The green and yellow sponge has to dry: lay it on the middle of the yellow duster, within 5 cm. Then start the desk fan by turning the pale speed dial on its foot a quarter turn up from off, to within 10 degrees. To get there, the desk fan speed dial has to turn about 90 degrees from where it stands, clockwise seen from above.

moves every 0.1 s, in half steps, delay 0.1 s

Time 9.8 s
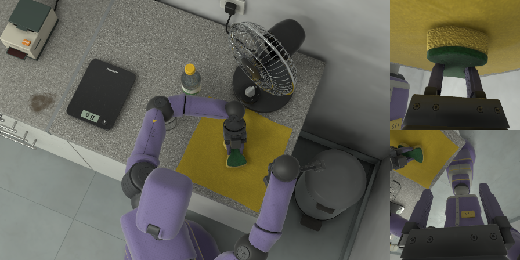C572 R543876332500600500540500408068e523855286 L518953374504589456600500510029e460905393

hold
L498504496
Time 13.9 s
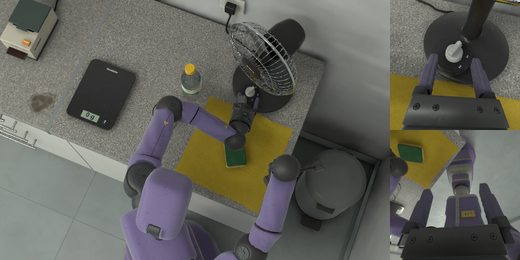C572 R543876332500600500540500408068e523855286 L529941419524539589597500474048e467902392

L504514525
L504508515500500500460
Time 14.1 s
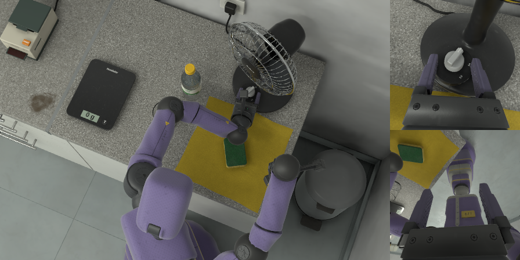C572 R543877333500600500540500408068e523855286 L530944424524539589597500474048e468903391

L501504506500500500460
L498500499500500500460
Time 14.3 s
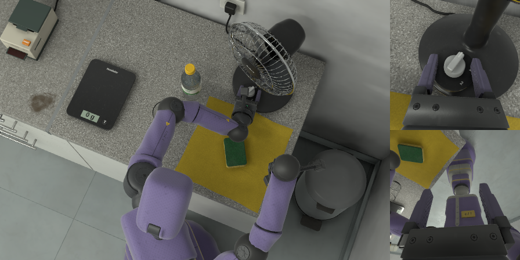C572 R543876332500600500540500408068e523855286 L531945426524539589597500474048e469904391

L498498496500500500465
hold
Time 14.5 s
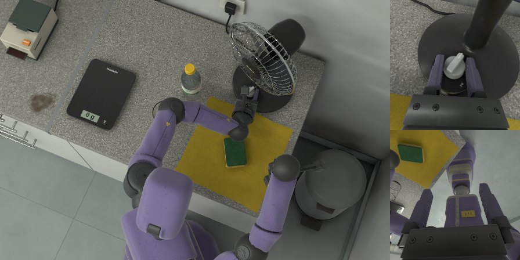C572 R543876332500600500540500408068e523855286 L531945426524539589597500474030e469904391

hold
L498496496500502500500
L500496497500514500500
